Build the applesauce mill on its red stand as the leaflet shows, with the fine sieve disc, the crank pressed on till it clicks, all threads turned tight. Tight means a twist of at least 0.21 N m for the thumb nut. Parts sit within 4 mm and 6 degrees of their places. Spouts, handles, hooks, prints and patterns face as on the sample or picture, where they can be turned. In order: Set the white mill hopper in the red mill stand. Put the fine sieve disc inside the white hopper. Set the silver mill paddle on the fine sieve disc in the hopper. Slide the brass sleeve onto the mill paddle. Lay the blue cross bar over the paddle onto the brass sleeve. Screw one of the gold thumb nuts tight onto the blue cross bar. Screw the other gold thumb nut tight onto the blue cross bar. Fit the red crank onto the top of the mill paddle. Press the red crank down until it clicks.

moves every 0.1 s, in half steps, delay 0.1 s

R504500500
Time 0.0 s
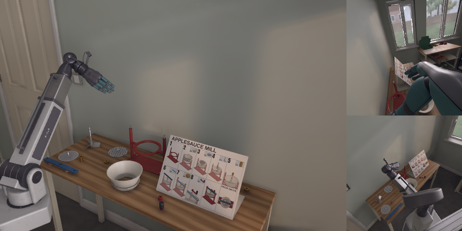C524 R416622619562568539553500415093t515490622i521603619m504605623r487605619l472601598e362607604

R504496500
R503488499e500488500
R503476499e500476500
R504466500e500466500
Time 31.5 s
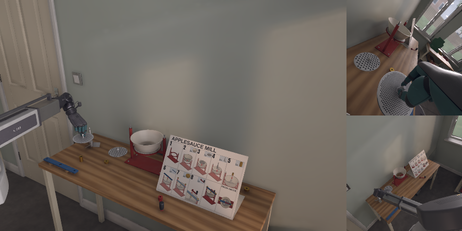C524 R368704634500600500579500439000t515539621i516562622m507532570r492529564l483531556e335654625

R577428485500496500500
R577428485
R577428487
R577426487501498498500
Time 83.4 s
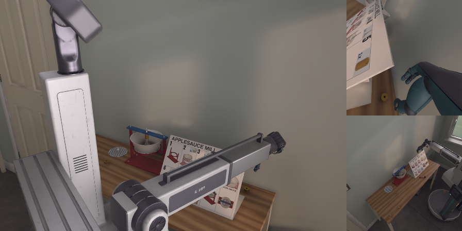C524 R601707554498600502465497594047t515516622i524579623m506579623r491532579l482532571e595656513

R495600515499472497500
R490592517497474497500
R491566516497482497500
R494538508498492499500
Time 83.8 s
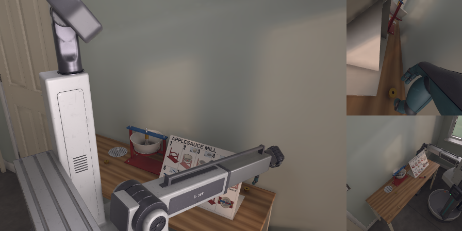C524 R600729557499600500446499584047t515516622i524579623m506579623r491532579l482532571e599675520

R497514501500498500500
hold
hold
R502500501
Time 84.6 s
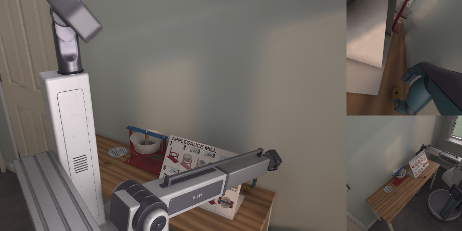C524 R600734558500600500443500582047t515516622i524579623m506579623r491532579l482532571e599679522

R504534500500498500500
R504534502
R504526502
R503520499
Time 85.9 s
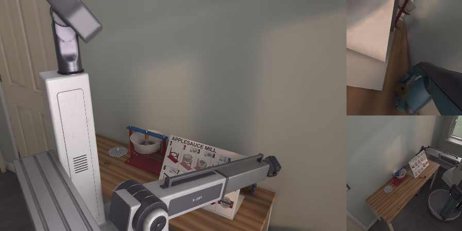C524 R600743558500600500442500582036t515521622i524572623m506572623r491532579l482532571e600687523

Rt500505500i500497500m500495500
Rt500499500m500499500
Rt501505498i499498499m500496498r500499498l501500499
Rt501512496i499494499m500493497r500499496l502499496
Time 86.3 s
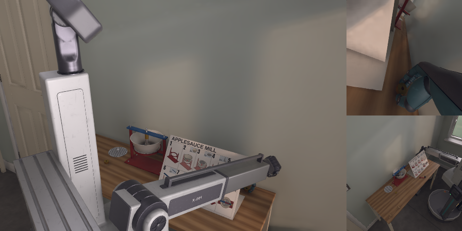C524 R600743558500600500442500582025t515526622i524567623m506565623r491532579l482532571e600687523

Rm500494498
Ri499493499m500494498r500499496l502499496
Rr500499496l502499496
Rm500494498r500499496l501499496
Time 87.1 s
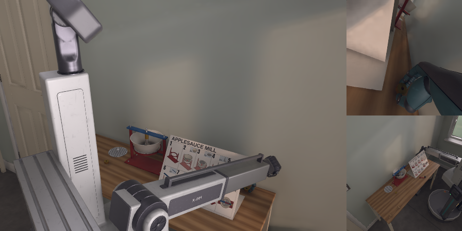C524 R600743558500600500442500582022t515528622i524565623m506563622r492529571l484530561e600687523

R493432490502500501500
R483416475505498502500t501512496r500499496l500501499
R477404474506498505500t501514496i499492498m500493498r500500496
R475396488505500504500t501516495i499491498l500501499
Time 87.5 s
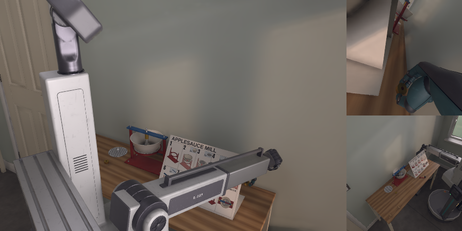C524 R598730556499600502442498581022t515528622i524565623m506563622r492528568l484530559e598675520

R471396506t501517495m500492497r500500497l500501499
R466398522499502502500r500500497
R463402529499504502500m499492497
R455404532499504502500
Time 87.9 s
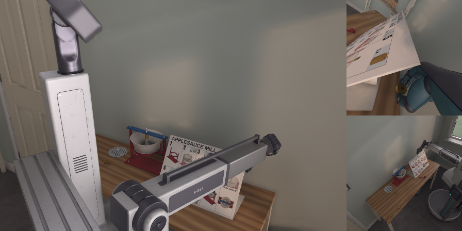C524 R592707557498600504443496582021t515528622i524565623m507563623r492528565l483531557e592656519

R447408529500506500500
R442410526498506499500
R439412523498506499500
R435414521499506497500
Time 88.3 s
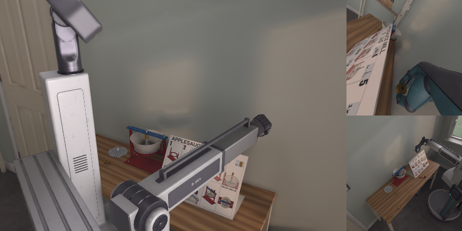C524 R580687563498600503446497584021t515528622i524565623m506563623r492528564l483531556e581639524

R434414518499504497500
R434412518498504499500
R447428515497504501500
R467456509
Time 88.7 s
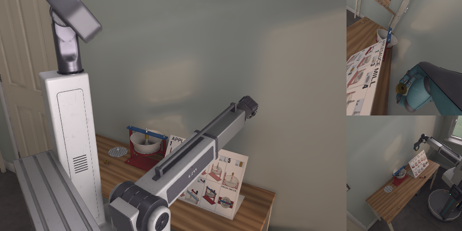C524 R565667568500600501449499586021t515528622i524565623m506563623r492528564l483531556e566622527

R486478502
hold
hold
hold
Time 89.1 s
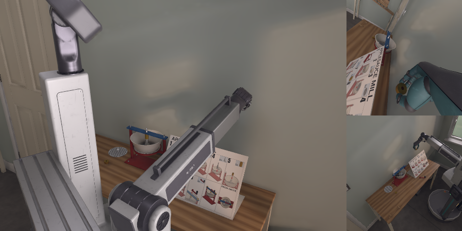C524 R560661569500600500450500587021t515528622i524565623m506563623r492528564l483531556e562616528

hold
hold
B499502500
B496506500
B493511500
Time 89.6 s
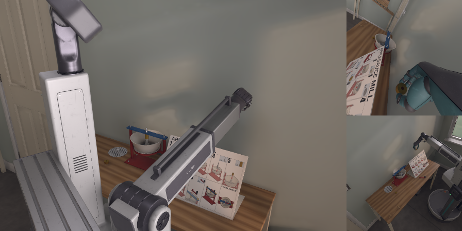C524 R560661570500600501450499587021t515528622i524565623m506563623r492528564l483531556e562616529

B490515500
B488519500
B486522500
B483526499
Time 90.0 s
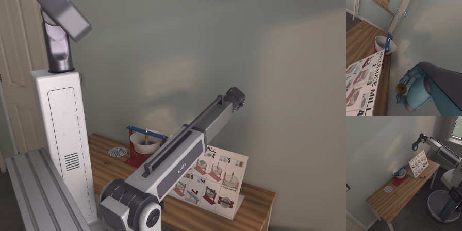C524 R552661573500600501450499587021t515528622i524565623m506563623r492528564l483531556e555616531

B480530499
Rt500510497i499493498m500495498r500501498 B478533500
B477536500
B475539500
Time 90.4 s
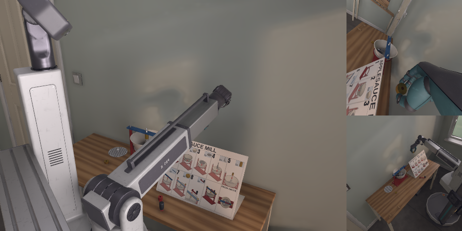C524 R537661579500600500450499587021t515528622i524565623m506563623r492529564l483531556e541616537

Rt501513496i499492498m500494498 B473542500
Rt501515495 B472544499
Rt501513496 B471545499
Rt501511497i499494499m500495498 B470546500
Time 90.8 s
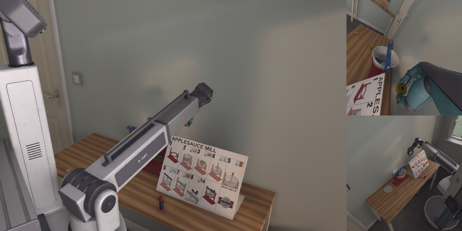C524 R517661587500600500450500587021t515528622i524565622m506563623r492529564l483531556e521616545

B470547500
B470547499
B469547499
Rt501513496i498492498m500494498 B469547500
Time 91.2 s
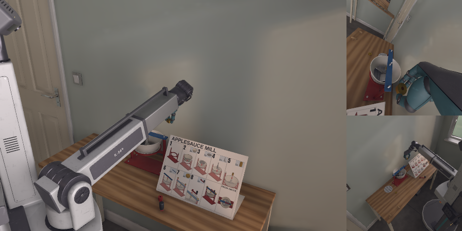C524 R495661597500600500450500587021t515528622i524565623m506563623r492529564l483531556e499616554

Rt501515495i498491498m500493497 B470547500
Rt501511497i499493499m500495498 B471546499
B472544499
B473542500
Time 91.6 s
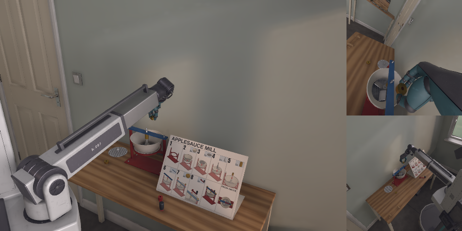C524 R473661606500600500450500587021t515528622i524565623m506563623r492529564l483531556e477616564

Ri499493498 B474540500
Rt501512496 B476537500
Rt501514496i499492498m500494498 B478534500
Rt501512496i499493498m500495498 B480531499
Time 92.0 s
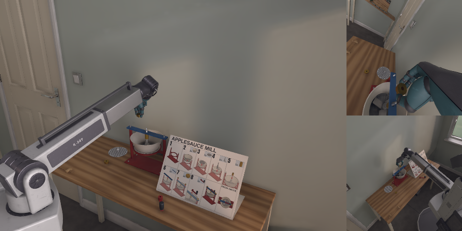C524 R454661614500600500450500587021t515528622i524565623m506563623r492529564l483531556e458616572

Rt501511497 B482527499
B485524500
B487520500
Rt502512496 B490516500
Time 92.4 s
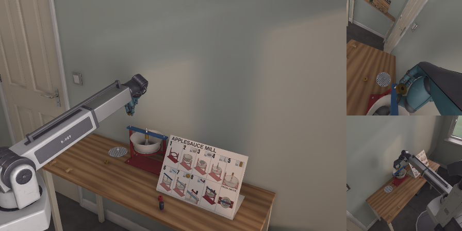C524 R442661619500600501451500587021t515528622i524565622m506563623r492529564l483531556e445616577

Rt502514496i498492499m500494498 B492512500
Rt502516495i498491498m499493497 B495508500
Ri498490498
hold
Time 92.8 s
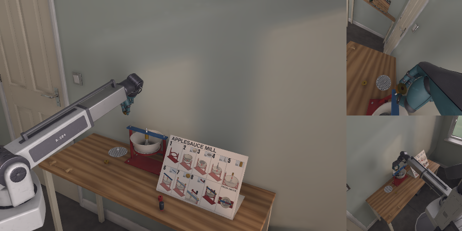C524 R437661621500600500451500587021t515528622i524565623m506563623r492529564l483531556e438616580

R504500500t501516495
hold
hold
hold
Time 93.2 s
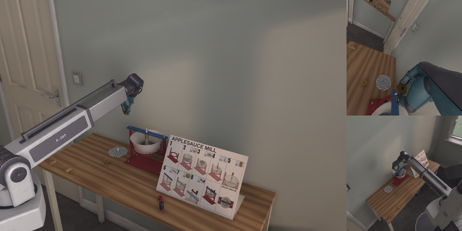C524 R437661621500600500451500587021t515528622i523565623m505563622r492529564l483531556e438616580

hold
R508520521
R513542545500502500500
R515564550
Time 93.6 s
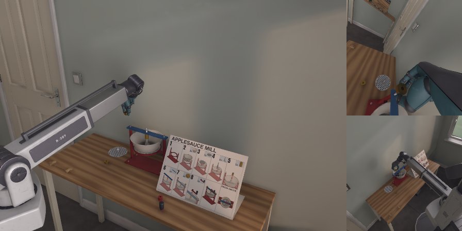C524 R438665624500600500451500587021t515528622i523565623m505563622r492529564l483531556e439618582

R512576541500502500500
R510560526
R507534514
R502514505
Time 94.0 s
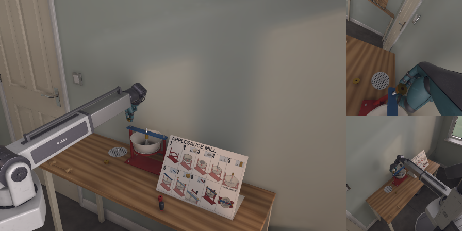C524 R440678632500600500452500588021t515528622i523565623m505563622r492529564l483531556e441630590

Rt500511497i499493498m501497499
hold
hold
Rt501511497m500496499
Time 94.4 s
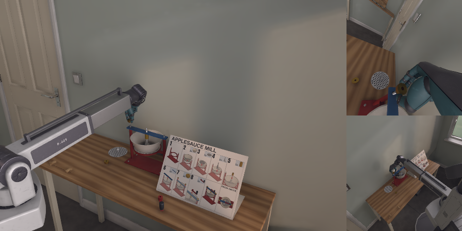C524 R440679633500600500452500588021t515528622i523565623m506563623r492529564l483531556e441632591

hold
hold
R503508497
R503516497
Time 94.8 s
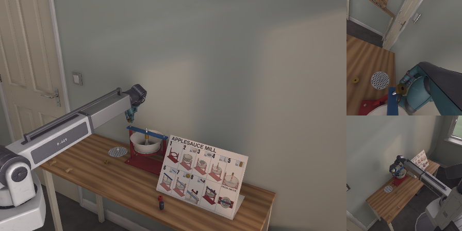C524 R440679633500600500452500588022t515528622i523565623m506564623r492529564l483531556e441631591

R503516497
R503516499
R503516499
R501514498
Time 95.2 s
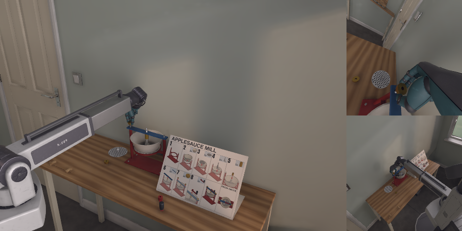C524 R440683633500600500452500588022t515528622i523565623m506564623r492529564l483531556e441635591

R501512498
R503512499t502512497m500495498
R503508499t502511497
hold
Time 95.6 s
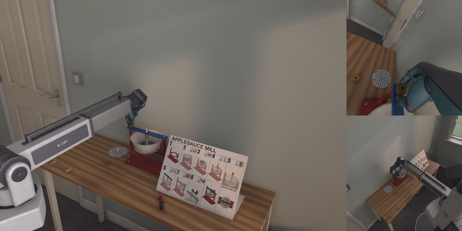C524 R440686633500600500452500588021t515528622i524565623m506564623r492529564l483531556e441637591

Ri499492498
Rt502513496i499491498m499494498
Rt502515496i499490498m499493498
Rt502516495m499492497
Rt502512496i499492498m500494498
R500500500t501504499i499497499m500498499r500500499
R497498503t500499500i500501500m500501500r500500501l499500500
R494498508r499500500l499500500
